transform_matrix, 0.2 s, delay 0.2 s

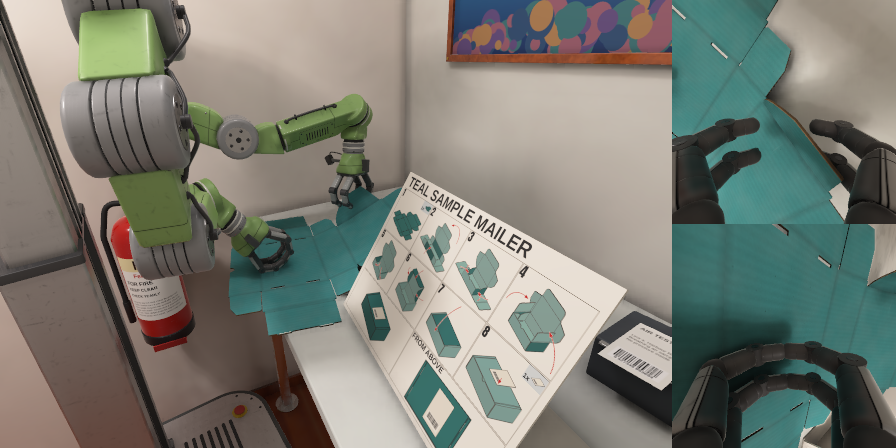R 311 5 14, 63 -7 -78, 77 -9 63, 0, tips 18 -4 129, 18 5 129, -18 8 130, -18 -2 129. L 552 60 77, -14 -7 -99, 91 38 -16, 49, tips 18 33 132, 18 -32 131, -18 -32 131, -18 36 133. Base. Camera 16 -792 490, 45 79 -42, 85 -52 -7
right matrix: 0.113 0.770 0.628 0.311 0.994 -0.086 -0.074 0.005 -0.003 0.632 -0.775 0.014; gripper: 0.000; thumb: 0.018 -0.004 0.129; index: 0.018 0.005 0.129; middle: -0.018 0.008 0.130; ring: -0.018 -0.002 0.129
left matrix: -0.381 0.914 -0.140 0.552 0.924 0.376 -0.067 0.060 -0.008 -0.155 -0.988 0.077; gripper: 0.049; thumb: 0.018 0.033 0.132; index: 0.018 -0.032 0.131; middle: -0.018 -0.032 0.131; ring: -0.018 0.036 0.133
base: 0.000 0.000 0.000

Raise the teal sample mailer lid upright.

right matrix: 0.116 0.761 0.639 0.311 0.993 -0.086 -0.078 0.004 -0.004 0.643 -0.766 0.006; thumb: 0.019 0.010 0.118; index: 0.018 -0.021 0.109; middle: -0.018 -0.022 0.108; ring: -0.018 0.021 0.108
left matrix: -0.102 0.992 -0.076 0.515 0.994 0.099 -0.048 0.083 -0.040 -0.080 -0.996 0.128; ring: -0.018 0.029 0.131
